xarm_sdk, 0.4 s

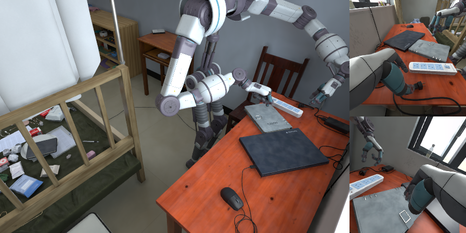R 387 17 526, 37 22 -90, 92 6 40, 0, tips 30 55 100, 26 61 154, 8 54 93. L 560 312 493, -45 -12 -89, -29 96 1, 31, tips 21 -23 153, 22 -93 155, 9 -54 93. Base. Camera 728 -1124 1323, -53 55 -64, 72 69 -1
right.set_servo_cartesian([386.8, 16.5, 525.5, 156.2, -10.5, 98.4])
right.set_gripper_position(0)
right.move_thumb(29.9, 54.6, 99.9)
right.move_index(26.1, 60.9, 154.1)
right.move_middle(8.5, 54.4, 92.9)
left.set_servo_cartesian([560.3, 312.4, 492.6, 179.4, -27.6, -163.1])
left.set_gripper_position(220)
left.move_thumb(21.4, -22.6, 153.3)
left.move_index(21.8, -93.2, 154.7)
left.move_middle(8.7, -54.4, 92.9)
base.move(0.0, 0.0, 0.0)

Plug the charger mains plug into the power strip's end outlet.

right.set_servo_cartesian([386.7, 16.5, 525.2, 156.2, -10.5, 98.4])
right.move_thumb(30.5, 55.0, 99.6)
right.move_index(26.2, 59.9, 153.9)
right.move_middle(8.8, 54.8, 92.6)
left.set_servo_cartesian([562.1, 328.4, 492.4, 179.7, -28.2, -162.0])
left.set_gripper_position(222)
left.move_thumb(21.5, -22.3, 152.6)
left.move_index(21.7, -93.3, 154.7)
left.move_middle(8.2, -54.5, 92.9)
